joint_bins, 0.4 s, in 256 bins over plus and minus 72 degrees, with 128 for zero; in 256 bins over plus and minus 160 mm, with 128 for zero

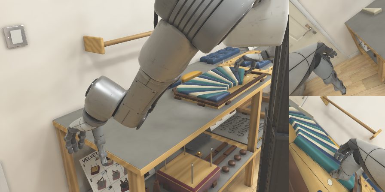R joints -42 34 56 51 127 -77 -111, -18 -736 867, 47 -8 -88, 88 4 47, 45, tips 13 20 134, 25 81 136, 6 81 136, -12 82 131. L joints 30 88 -79 118 9 -18 69, 480 398 974, 0 0 -100, -91 42 0, 104, tips 9 10 133, 25 -112 135, 6 -113 135, -11 -113 131. Torso joints 911. Base. Camera 150 985 1403, 25 -89 -38, -97 -24 -7

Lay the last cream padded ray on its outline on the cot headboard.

115 123 121 162 131 143 142 112 128 128 128 128 128 128 128 128 128 128 128 128 128 128 128 128 128 128 128 255 128 128 128 128 128 128 128 128 128 128 128 128 128 128 128 128
